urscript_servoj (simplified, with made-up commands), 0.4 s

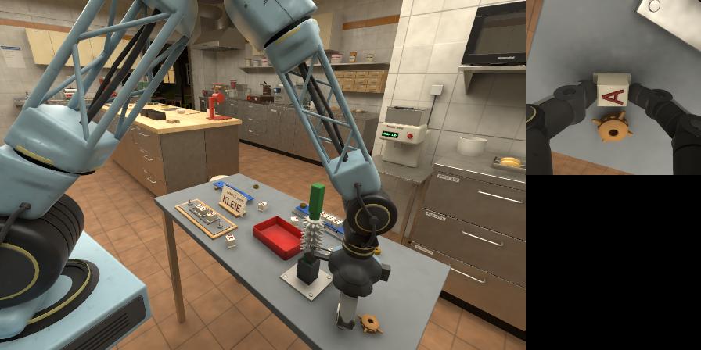R joints 33 32 -16 119 21 30 -79, 463 -397 832, 5 1 -100, 97 25 5, 27, tips 0 -27 176, 30 121 160, 0 23 178, -30 125 157. Torso joints 440. Camera 30 -464 1313, 76 53 -37, 58 -81 2
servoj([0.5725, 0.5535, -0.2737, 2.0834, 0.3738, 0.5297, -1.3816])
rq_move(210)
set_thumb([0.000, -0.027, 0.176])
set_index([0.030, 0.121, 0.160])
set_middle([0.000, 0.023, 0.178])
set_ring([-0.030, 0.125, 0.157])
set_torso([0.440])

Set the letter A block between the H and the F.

servoj([0.5675, 0.5410, -0.2797, 2.0832, 0.3669, 0.5419, -1.3753])
rq_move(237)
set_thumb([0.000, -0.018, 0.173])
set_index([0.030, 0.114, 0.166])
set_middle([0.000, 0.008, 0.173])
set_ring([-0.030, 0.117, 0.163])
